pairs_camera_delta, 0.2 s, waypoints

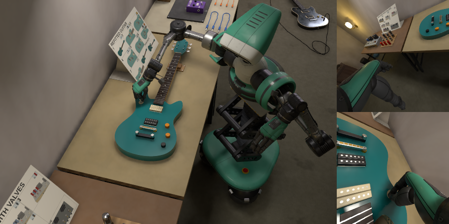R -147 -65 1883, 3 67 74, -86 39 -32, 0, tips 10 40 124, 19 41 122, 7 44 69, -10 40 61, -21 40 55. L 402 125 1422, 3 68 74, 87 -37 31, 96, tips 15 12 123, 21 -106 124, 4 -106 125, -13 -107 122, -28 -104 102. Base. Camera 1400, -3 -68 -74

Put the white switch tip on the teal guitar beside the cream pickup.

R: position x=-2 y=+1 z=+2 rotation rx=+0.2 ry=+0.2 rz=+0.3 thumb thumb_x=+8 thumb_y=+25 thumb_z=-10 index index_x=+3 index_y=-14 index_z=-8 middle middle_x=+0 middle_y=+0 middle_z=-5 ring ring_x=+0 ring_y=+1 ring_z=-4 little little_x=+0 little_y=+1 little_z=-3 | L: position x=-2 y=+0 z=-1 rotation rx=+0.0 ry=+0.1 rz=-0.1 | base forward=+0 left=+0 turn_left=+0.0
